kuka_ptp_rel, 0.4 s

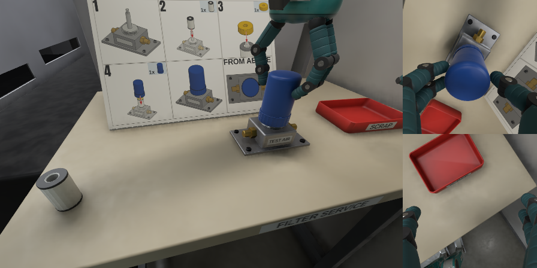R joints 30 67 -3 122 -121 102 -35, 442 -393 138, 35 -13 -93, -32 -95 1, 126, tips 0 -75 146, 12 74 147, -12 74 147. L joints 95 1 -54 51 68 -99 -76, 490 -138 119, 0 -1 -100, 76 64 0, 52, tips 0 35 145, 12 -34 146, -12 -35 147. Torso joints 472. Base. Head 0 35. Camera 196 0 220, 82 0 -58, 0 -100 0

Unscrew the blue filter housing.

R: PTP_REL {A1 0.09, A2 -0.03, A3 -0.08, A4 -0.02, A5 -0.02, A6 0.04, A7 0.02}
L: PTP_REL {A1 0.74, A2 0.44, A3 -1.51, A4 -0.44, A5 1.98, A6 0.76, A7 -29.17}
L: GRIP(31.6)
L: SET_thumb({thumb_x 0.0, thumb_y -5.6, thumb_z -1.2})
L: SET_index({index_x 0.0, index_y 3.7, index_z -1.0})
L: SET_middle({middle_x 0.0, middle_y 5.0, middle_z -1.1})
